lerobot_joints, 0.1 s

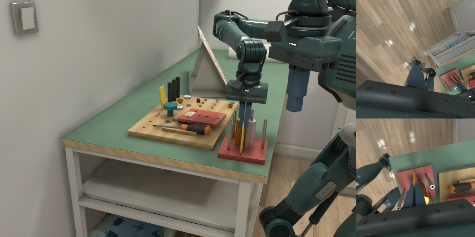R joints 94 26 -96 117 -89 85 27, 349 -46 913, 0 0 -100, 90 -43 0, 3. L joints 129 63 -104 108 -67 105 64, 389 306 1104, 0 0 -100, 32 -95 0, 0. Torso joints 356. Base. Camera 673 837 1310, -13 -91 -39, -99 14 1
{"right_j1.pos": 94.1, "right_j2.pos": 25.6, "right_j3.pos": -96.0, "right_j4.pos": 117.4, "right_j5.pos": -88.6, "right_j6.pos": 84.6, "right_j7.pos": 26.8, "right_grip.pos": 3, "left_j1.pos": 128.9, "left_j2.pos": 63.3, "left_j3.pos": -103.6, "left_j4.pos": 107.6, "left_j5.pos": -66.8, "left_j6.pos": 105.2, "left_j7.pos": 63.9, "left_grip.pos": 0, "t1.pos": 356.0, "forward.pos": 0.0, "left.pos": 0.0, "turn_left.pos": 0.0}

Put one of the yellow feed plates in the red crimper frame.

{"right_j1.pos": 94.1, "right_j2.pos": 25.5, "right_j3.pos": -96.1, "right_j4.pos": 117.3, "right_j5.pos": -88.7, "right_j6.pos": 84.6, "right_j7.pos": 26.6, "right_grip.pos": 0, "left_j1.pos": 128.9, "left_j2.pos": 63.3, "left_j3.pos": -103.6, "left_j4.pos": 107.6, "left_j5.pos": -66.8, "left_j6.pos": 105.2, "left_j7.pos": 63.9, "left_grip.pos": 0, "t1.pos": 356.0, "forward.pos": -0.1, "left.pos": 0.0, "turn_left.pos": 0.0}
